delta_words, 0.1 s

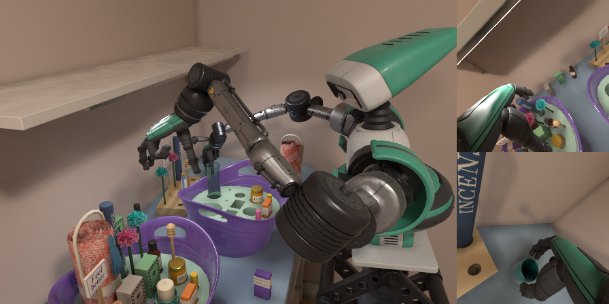R -98 623 1387, 0 100 0, -36 0 93, 56, tips 15 11 124, 24 83 126, 7 82 125, -10 40 66, -22 39 59. L -133 305 691, 0 100 0, 95 0 -32, 96, tips 15 12 123, 24 -105 124, 6 -106 125, -10 -40 66, -22 -39 60. Base. Camera 684, -1 37 93, 100 2 0

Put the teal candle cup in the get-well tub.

R right 1 down 10 near 1 tipaway 0 close 8t500504500i500495500m500495500r500500500l500500499 L right 0t500500500i500500500m500500500r500500501l500500500 B500500500
